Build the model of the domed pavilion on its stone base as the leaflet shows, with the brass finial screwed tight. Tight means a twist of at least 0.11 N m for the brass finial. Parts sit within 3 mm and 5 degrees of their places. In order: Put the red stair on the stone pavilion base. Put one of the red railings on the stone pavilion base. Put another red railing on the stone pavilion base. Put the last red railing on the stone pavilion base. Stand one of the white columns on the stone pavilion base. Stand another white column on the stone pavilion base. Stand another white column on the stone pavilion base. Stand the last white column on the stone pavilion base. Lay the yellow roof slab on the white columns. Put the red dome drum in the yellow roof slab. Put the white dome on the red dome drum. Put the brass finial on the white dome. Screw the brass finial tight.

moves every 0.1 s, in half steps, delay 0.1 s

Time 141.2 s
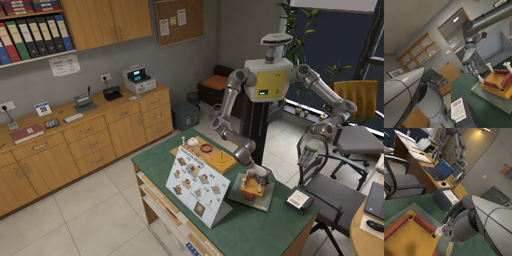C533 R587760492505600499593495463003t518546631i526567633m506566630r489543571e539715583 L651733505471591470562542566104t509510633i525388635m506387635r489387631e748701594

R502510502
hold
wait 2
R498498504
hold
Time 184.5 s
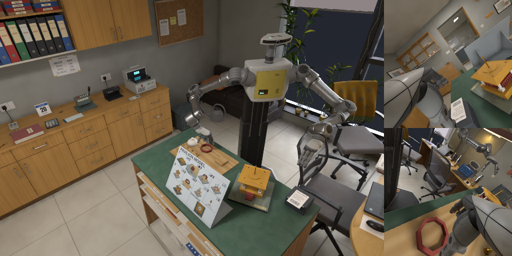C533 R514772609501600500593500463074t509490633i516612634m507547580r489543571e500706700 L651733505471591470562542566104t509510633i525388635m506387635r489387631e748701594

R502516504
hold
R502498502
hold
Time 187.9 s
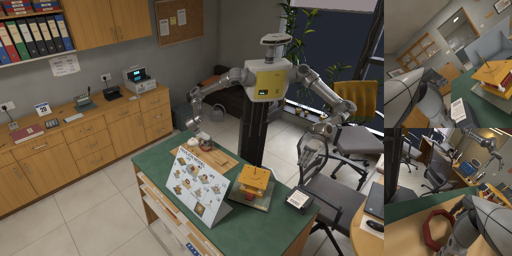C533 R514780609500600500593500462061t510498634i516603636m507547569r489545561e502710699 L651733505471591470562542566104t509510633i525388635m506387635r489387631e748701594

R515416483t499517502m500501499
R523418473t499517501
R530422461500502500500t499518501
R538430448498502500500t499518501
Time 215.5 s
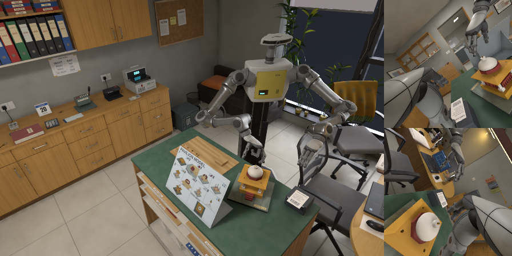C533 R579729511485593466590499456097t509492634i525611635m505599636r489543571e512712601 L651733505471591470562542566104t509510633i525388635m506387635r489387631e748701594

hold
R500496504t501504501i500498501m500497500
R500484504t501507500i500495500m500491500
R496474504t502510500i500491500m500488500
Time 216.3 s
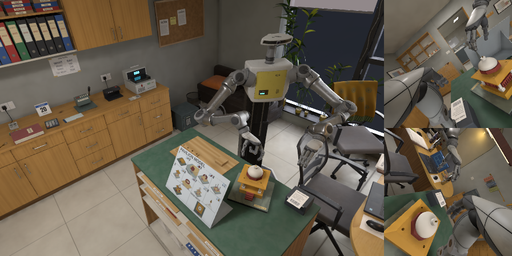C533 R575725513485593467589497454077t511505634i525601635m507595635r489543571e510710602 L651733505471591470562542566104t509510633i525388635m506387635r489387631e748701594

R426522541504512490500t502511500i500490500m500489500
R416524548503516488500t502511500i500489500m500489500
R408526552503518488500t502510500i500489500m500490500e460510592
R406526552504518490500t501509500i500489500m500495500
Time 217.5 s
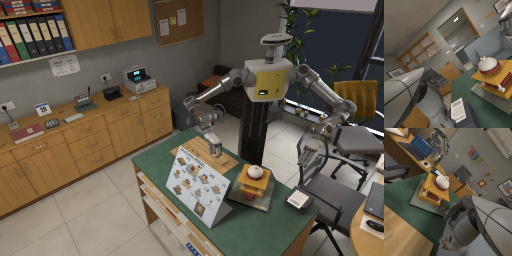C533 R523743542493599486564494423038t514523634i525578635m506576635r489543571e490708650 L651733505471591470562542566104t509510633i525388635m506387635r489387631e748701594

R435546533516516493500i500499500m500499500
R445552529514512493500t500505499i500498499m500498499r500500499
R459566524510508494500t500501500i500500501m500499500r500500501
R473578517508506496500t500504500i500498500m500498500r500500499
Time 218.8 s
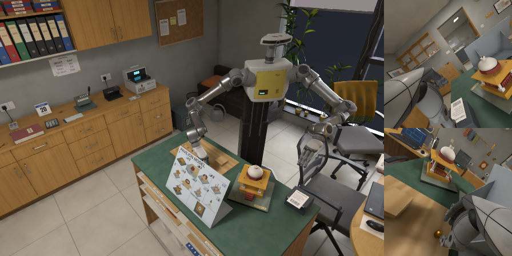C533 R507774551500600500553500416034t514526634i526576636m507576636r489543571e494714658 L651733505471591470562542566104t509510633i525388635m506387635r489387631e748701594

R500524502
R500536502
R502540502
R502532502
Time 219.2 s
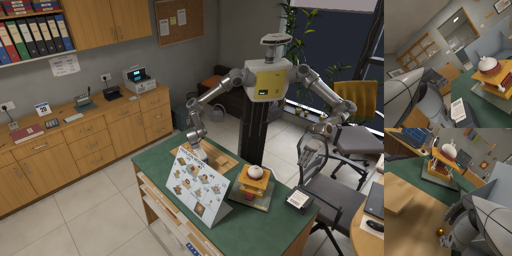C533 R507779551500600500554500416034t514526634i526576636m507576636r489543571e495716657 L651733505471591470562542566104t509510633i525388635m506387635r489387631e748701594

R502524502
R502510504
R500502504500500500500
hold
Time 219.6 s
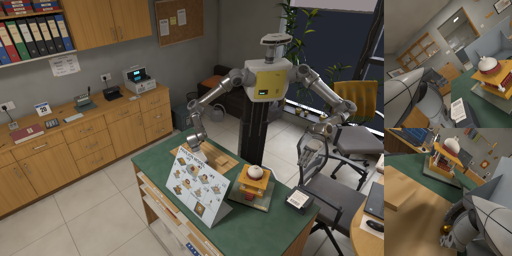C533 R507785551500600500554500416034t514526634i526576636m507576636r489543571e497719657 L651733505471591470562542566104t509510633i525388635m506387635r489387631e748701594

hold
Rt500502500i500496500m500498500
Rt501505500i500493500m500494500
Rt501505500i500493500
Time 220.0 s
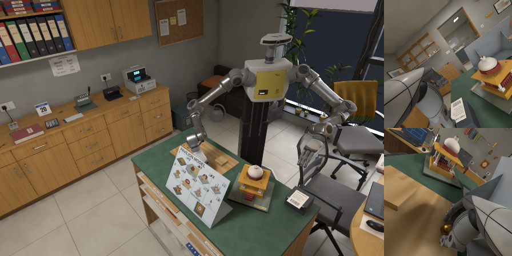C533 R507785551500600500554500416032t515526634i526574636m506575636r489543571e497719657 L651733505471591470562542566104t509510633i525388635m506387635r489387631e748701594

R502498502t501505500i500493500m500494500
Rt501504500i500493499m500494499
Rt501504500i500493499m500494499
Rt501504500i500494500m500495500
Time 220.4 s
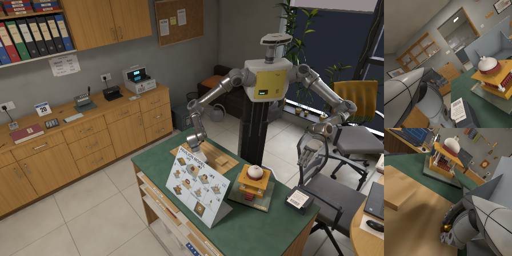C533 R507785551500600500554500416017t516532634i526565636m506567635r489543571e497719657 L651733505471591470562542566104t509510633i525388635m506387635r489387631e748701594

Rt500499500i500499500m500496500
Rt500499500m500496501
Rt500503499i499497499m500500499
Rt501509498i499495499m500499499r500500499
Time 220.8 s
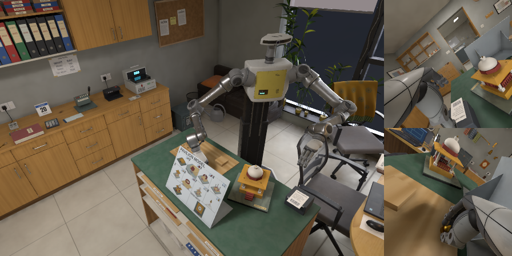C533 R507785551500600500554500416015t515532635i526563636m507562636r489543571e497719657 L651733505471591470562542566104t509510633i525388635m506387635r489387631e748701594

Rt501512497i499494498m500498498r500500497
Rt501510498
Rt501509498i499494498m500497499r500500497
Rt501508498r500500497
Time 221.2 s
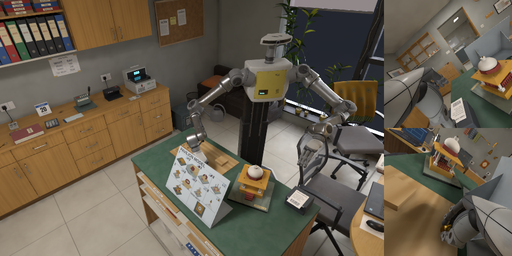C533 R507785551500600500554500416012t516534634i526563636m507563635r489543569e497719657 L651733505471591470562542566104t509510633i525388635m506387635r489387631e748701594

Rt501509498r500500497
hold
R502494502t501509497m500496498r500501497
R502486502t501509497
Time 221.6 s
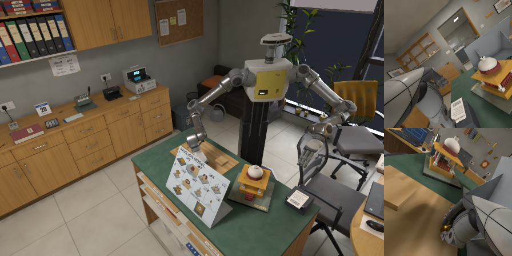C533 R507785551500600500554500416012t516534634i526562636m507563635r489543566e497719657 L651733505471591470562542566104t509510633i525388635m506387635r489387631e748701594

R502474502t501510497r500501497
R502464502t501510498r500501497
R502456502t501510498i498493498e492490498
R506442502500498500500t501510498r500501498
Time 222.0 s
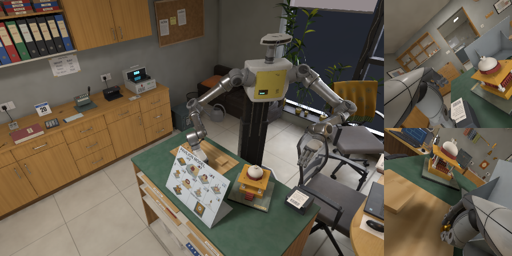C533 R507780551500600500554500416012t516534634i526562636m507562635r489545562e496717657 L651733505471591470562542566104t509510633i525388635m506387635r489387631e748701594

R510424504500496500500t501511497r500502499
R520416505500490500500t501511497
R532416507498484500500t501512496m500496498
R544424508496478502500t501512496i499492497
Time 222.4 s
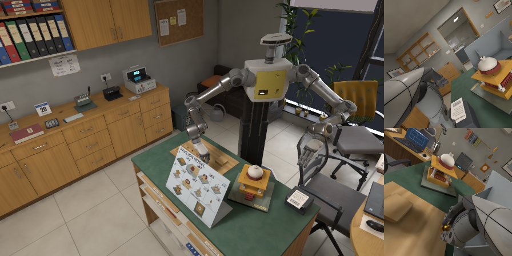C533 R509765551499600500558500418012t516534634i526562636m507562635r489547560e492711658 L651733505471591470562542566104t509510633i525388635m506387635r489387631e748701594

R554434507496474502500t501512496
R564446507494468502500t500511497
R570454505492464504500t501512497i498493498
R574460503492462504500t501512497
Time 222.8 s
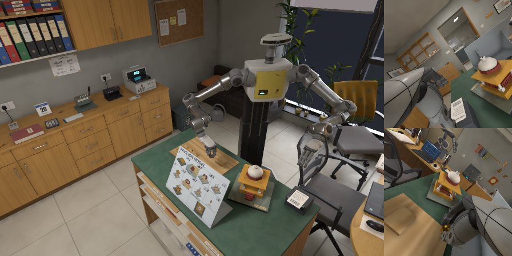C533 R521752552497600495573499431012t516534634i527562636m507562635r489547560e488705657 L651733505471591470562542566104t509510633i525388635m506387635r489387631e748701594

R572464501492462504500t501512497
R570466497492462504500t501512497
R568468495492462504500t501511497e506500450
R568468491494462502500t501512496
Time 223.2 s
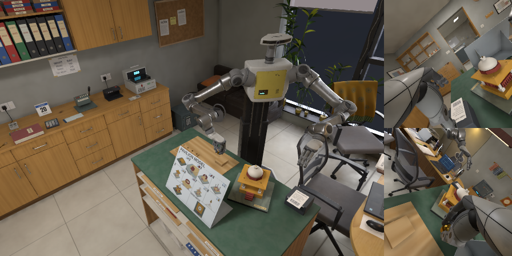C533 R535745551495599489588499453012t516535634i526562636m507563635r489547560e487703650 L651733505471591470562542566104t509510633i525388635m506387635r489387631e748701594

R567470487496462502500t501512496
R565470483496462504500t501511497
R561472479498460504500t500511497
R559472477498460504500t500511497
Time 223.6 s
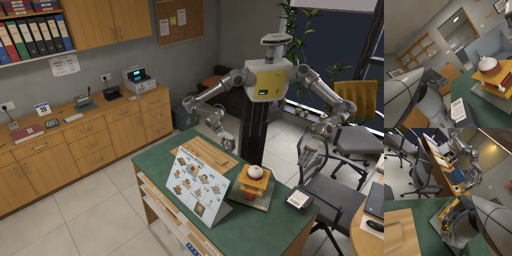C533 R548740547496599484598501479012t516535634i526562636m507563635r489547560e489702638 L651733505471591470562542566104t509510633i525388635m506387635r489387631e748701594

R559474473498462502500t500511497
R557474469496462502500t500512497
R554476465498462504500t500512497
R554476463500462504500t500512497
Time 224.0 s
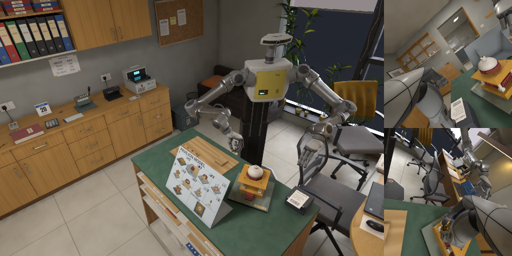C533 R559735541498598482600503507012t516535634i526562636m507563635r489547560e493701622 L651733505471591470562542566104t509510633i525388635m506387635r489387631e748701594

R552478460502462504500t500511497
R550478456504462504500t500511497
R546480454506462506500t500512497
R544480450508464506500t500512497
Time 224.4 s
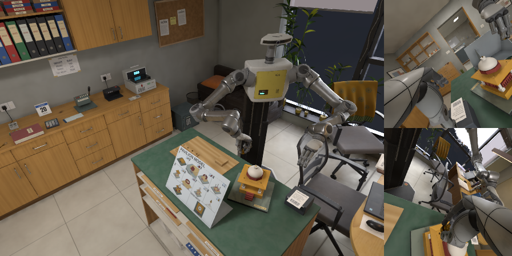C533 R569731532500599484594506534012t516535634i526562636m507563635r489547560e502699603 L651733505471591470562542566104t509510633i525388635m506387635r489387631e748701594

R542482448512464503500t500512497
R540482446512464503500t500512496
R538484446512466503500t500512496e580448410
R536486446510468504500t500511496e578436416
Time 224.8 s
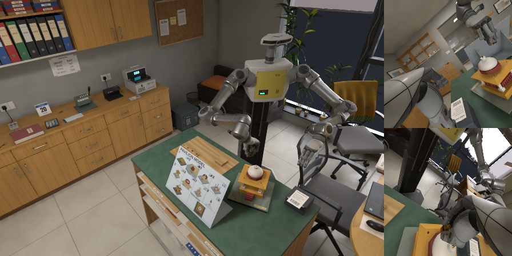C533 R577728521501600493582504558012t516535634i526562636m507563635r489547560e517694584 L651733505471591470562542566104t509510633i525388635m506387635r489387631e748701594

R530488451508472504500t500511497e577436428
R522492461506478502500t500511497m499496499e569448443
R517498471504482502500t500511497e558456459
R511512481502488502500t500511497e545468472
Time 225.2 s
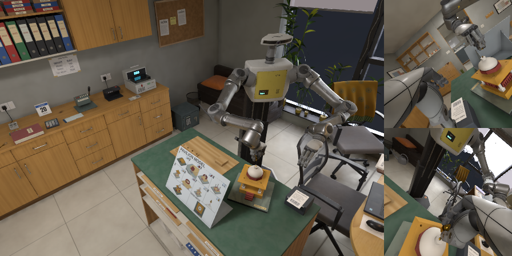C533 R583727511500600500570500572012t516535634i526562636m507563635r489547560e531682570 L651733505471591470562542566104t509510633i525388635m506387635r489387631e748701594

R505522488500492502500t500511497e533478482
R502528496t500511497e524496489
R500526502t500511497e516508495
R500516504t500511497
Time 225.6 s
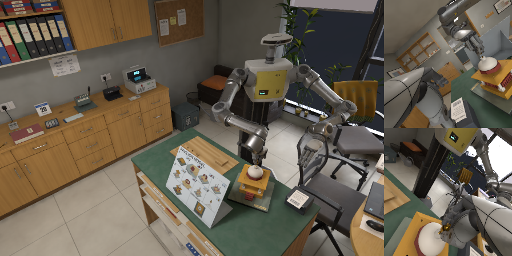C533 R584732508499600501566500575012t516535634i526562636m506562635r489547560e537678566 L651733505471591470562542566104t509510633i525388635m506387635r489387631e748701595

Rt500511497i498492497
R500498504498500500500t500511497
Rt500511497
Rt500512497
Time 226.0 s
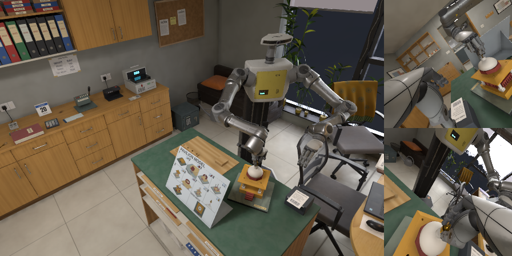C533 R584734508499600500566501576012t516534634i526562636m506562635r489547560e537679566 L651733505471591470562542566104t509510633i525388635m506387635r489387631e748701595

Rt500512497
Rt500512497
Rt500512497
Rt500512497
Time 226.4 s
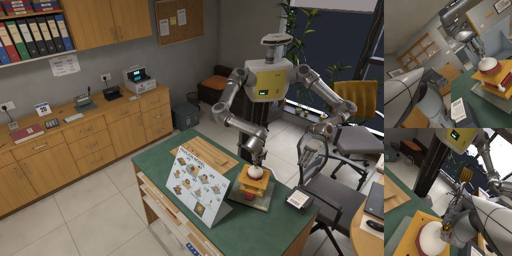C533 R584734508499600500566501575012t516534634i526562636m506562635r489547560e537679566 L651733505471591470562542566104t509510633i525388635m506387635r489387631e748701595

Rt500512496
Rt500512496
Rt499512496
Rt499511497
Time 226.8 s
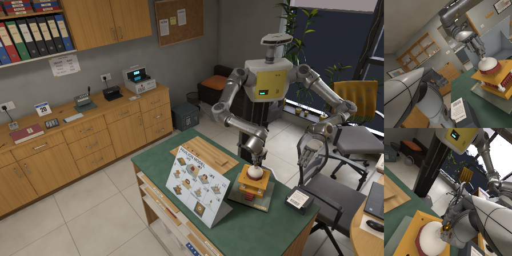C533 R584734508499600500566501575012t516535634i526562636m506562635r489547560e537679566 L651733505471591470562542566104t509510633i525388635m506387635r489387631e748701595

Rt499511497
Rt499511497
Rt499511497
Rt499511497
Rt499511497
Rt499511497
Rt499511497
R500496504502500500500t499511497
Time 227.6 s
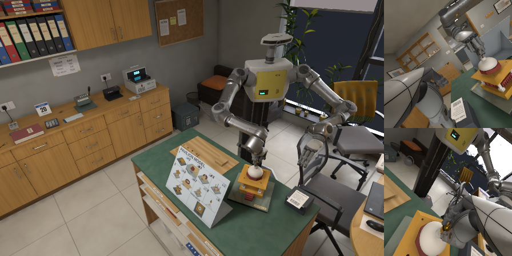C533 R584734508499600500566501575012t516534634i526562636m506562635r489547560e537679566 L651733505471591470562542566104t509510633i525388635m506387635r489387631e748701595

R498496502504500502500t499511497
R498498502504500502500t499511497
R500502502504500502500t499511497
R500502504504500502500t498511497
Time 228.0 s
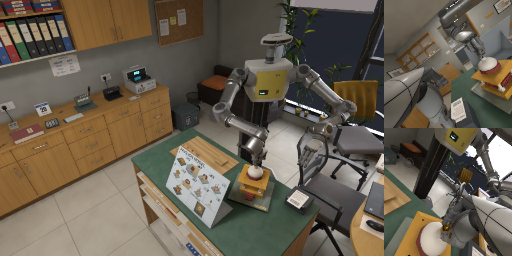C533 R583734508499600502566499575012t516534634i526562636m506562635r489547560e538679566 L651733505471591470562542566104t509510633i525388635m506387635r489387631e748701595

Rt498511497
Rt498511497
Rt498512497
Rt498512497
Rt498512497
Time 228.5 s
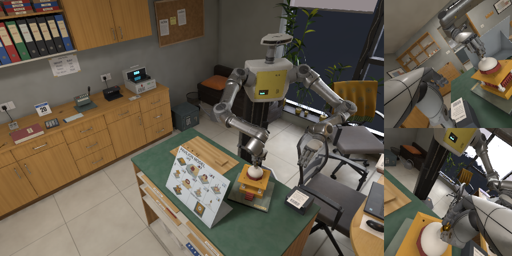C533 R583734508498600504566498575012t516534634i526562636m506562635r489547560e539679565 L651733505471591470562542566104t509510633i525388635m506387635r489387631e748701595

Rt498511497
Rt498511496
Rt498512496
Rt498512497
R502498502498500500500t498511497
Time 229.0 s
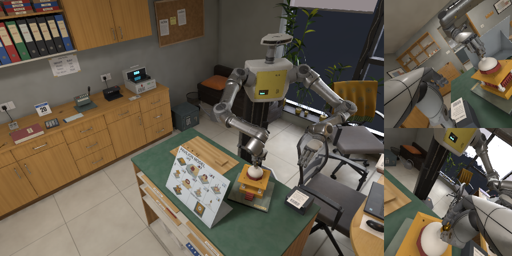C533 R583734508498600504566498575012t516534634i526562636m506562635r489547560e539679565 L651733505471591470562542566104t509510633i525388635m506387635r489387631e748701595

R502500502t498511497
R500502502t498511497
R500504504t498512497
R500504504t497512497i499493498
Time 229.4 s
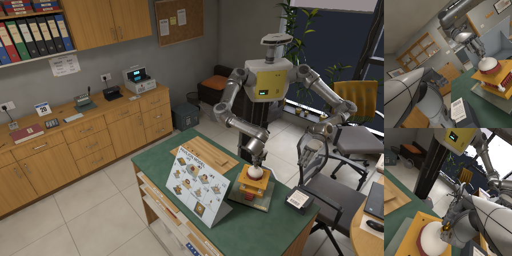C533 R584734508498600503566499575012t516534634i526562636m506562635r489547560e540679565 L651733505471591470562542566104t509510633i525388635m506387635r489387631e748701595

R500502504t497512497
R500502504t497511496
Rt497511496
Rt497511496i498492497
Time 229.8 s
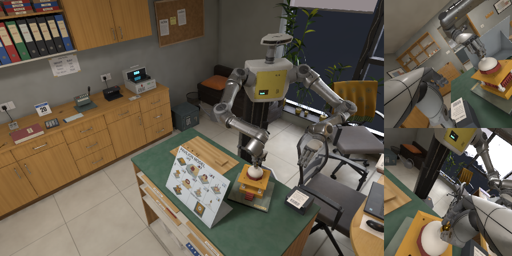C533 R584736508498600503566499575011t516535634i526562636m506562635r489547560e540679565 L651733505471591470562542566104t509510633i525388635m506387635r489387631e748701595

Rt497511497
Rt497511497
Rt497511497
Rt497511497
Rt497511497
R500498504498500500500t497510497i499494498m501498499
R500496504494502496500t497509498
R498496504494514496500t497508498
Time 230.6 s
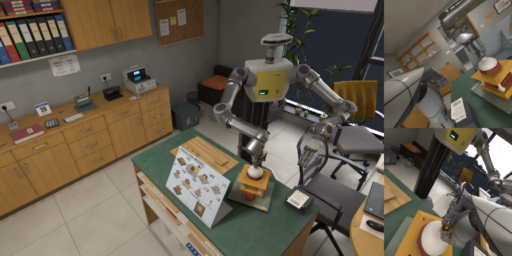C533 R584736508498600502566499575012t516534634i527562636m507562635r489547560e539680565 L651733505471591470562542566104t509510633i525388635m506387635r489387631e748701595

R498498504496536496500t497508498i498495498m500498499
R498498504498564498500t497508498r500499501
R498498502500590500500t497507498e424514546
R498498502500606500500t497507498
